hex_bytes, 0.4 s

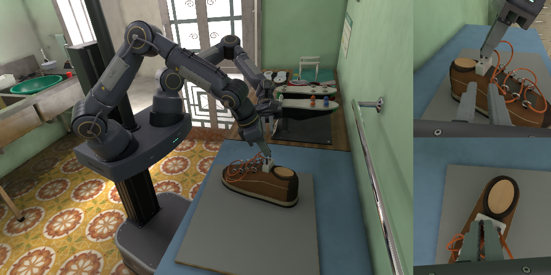R 140 490 666, 42 91 -5, -11 0 -99, 5. L 168 488 787, -14 31 -94, -98 8 17, 14. Base. Camera 672, -6 53 85, 99 11 0

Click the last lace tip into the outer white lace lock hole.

7B77FC881800800800FFB8028047FC800800800DF1800800800
